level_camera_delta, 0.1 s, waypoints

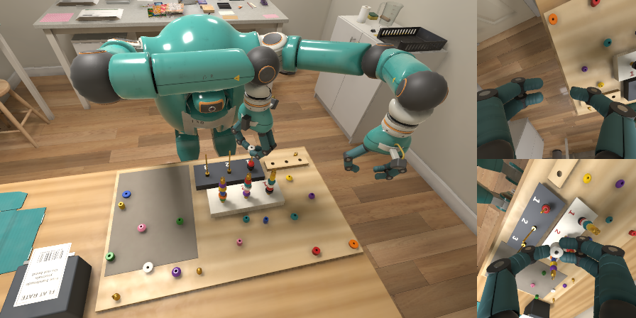R 56 451 444, 0 100 -1, 78 -1 -62, 10, tips 0 -16 130, 12 12 131, -12 11 131. L 344 451 379, 1 100 1, -98 1 18, 37, tips 0 28 129, 12 -26 131, -12 -26 130. Base. Camera 622, 4 74 67, 100 -5 0

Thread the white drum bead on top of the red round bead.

R510505540501499500490t500503498i500497499m500497498 L500499500500500500501t500500500i500500500m500500501 B500500500
